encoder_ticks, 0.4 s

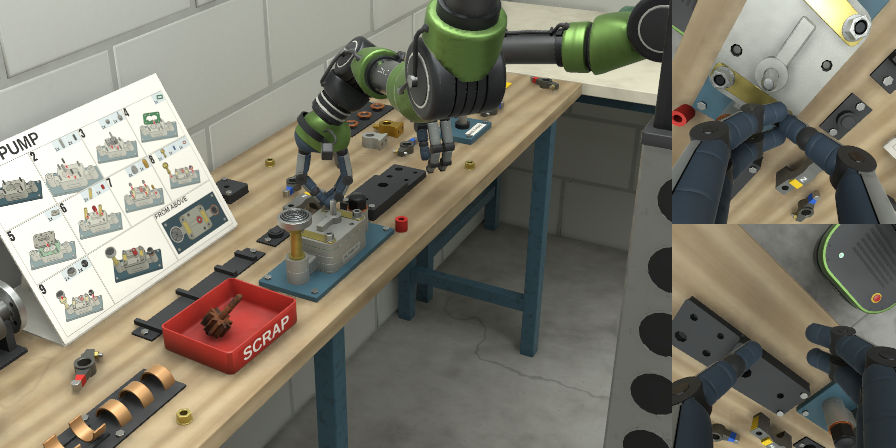R joints -3 -18 101 -33 -57 -122, 385 -253 892, 0 0 -100, -74 67 0, 36, tips 0 -27 145, 12 26 147, -12 26 147. L joints -41 12 69 -40 -72 -97, 475 -35 889, 0 0 -100, 85 53 0, 0, tips 0 5 145, 12 -6 146, -12 -5 145. Torso joints 821. Base. Camera -285 1150 1578, 47 -75 -47, -86 -52 -3
2009,1839,3199,1671,1399,656,36,0,-27,145,12,26,147,-12,26,147,1579,2179,2838,1588,1227,943,0,0,5,145,12,-6,146,-12,-5,145,821,0,0,2048

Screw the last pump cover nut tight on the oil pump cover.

2009,1839,3201,1672,1398,655,36,0,-27,145,12,26,146,-12,26,147,1580,2178,2837,1590,1229,942,4,0,13,145,12,-6,145,-12,-3,144,820,0,0,2048
